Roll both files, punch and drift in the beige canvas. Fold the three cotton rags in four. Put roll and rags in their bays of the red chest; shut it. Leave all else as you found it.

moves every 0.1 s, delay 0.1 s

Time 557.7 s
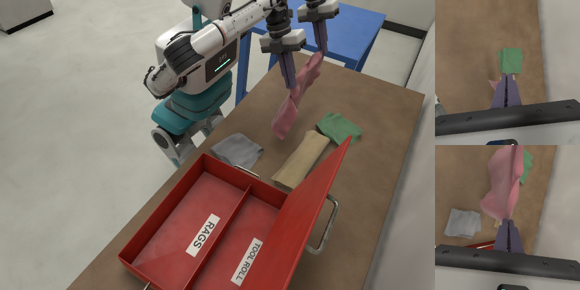C550 R560654443533591476573459445003e478609416 L597655492533591474571458443003e580621579

R508501511 L499498499
R509501512500500500523 L498498498
R508501510 L498498497
R505501507501500499500 L498497497
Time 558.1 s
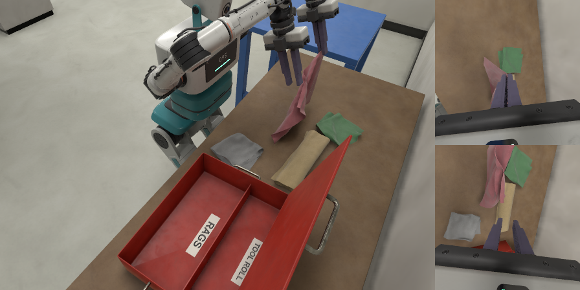C550 R563654447533591475573459446026e482608420 L596654491533591475571458443003e580621578

R501500504503500498500 L497495497
R498500501505499497505 L496493497499500499500
R496500498506498496500 L495490498
R495500497506498496503e485503485 L495488499499500499500
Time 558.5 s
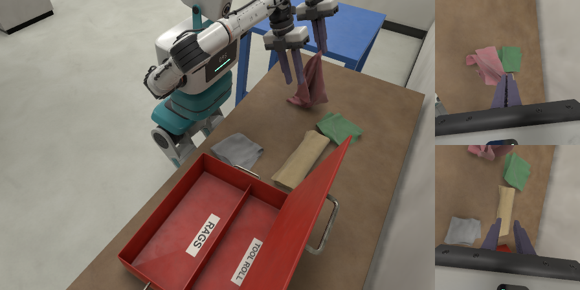C550 R563655448536591480572459444031e482609418 L595652490534590474571457444003e579620576

R495500498506499497500 L495487499499500498500
R496500500506499497500 L495486499
R498502502509498497500 L496486500499500499500
R499505505512497497500 L496487500499500499500
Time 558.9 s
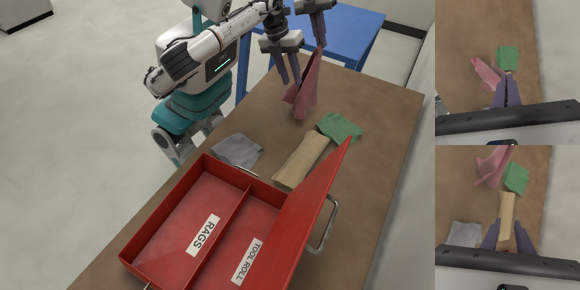C550 R562655448541591490571461442034e476611412 L593646490536589473570455444003e578617575

R499509507513497497500 L495486500499500499500e494492500
R499512507513497497503 L495485501e493491499
R499515508513497498500 L495485501499500499500
R499518508514497498500 L496485501
